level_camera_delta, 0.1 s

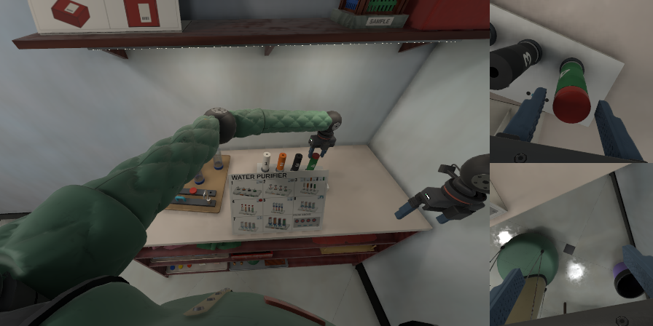R 532 503 236, 0 100 0, 99 0 -12, 110. L 369 644 645, -1 100 0, 100 1 10, 55. Base. Head 7 47. Camera 819, 0 74 68, 100 1 0

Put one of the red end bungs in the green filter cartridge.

R500500500500500500500 L500498501500500500503 B500500500
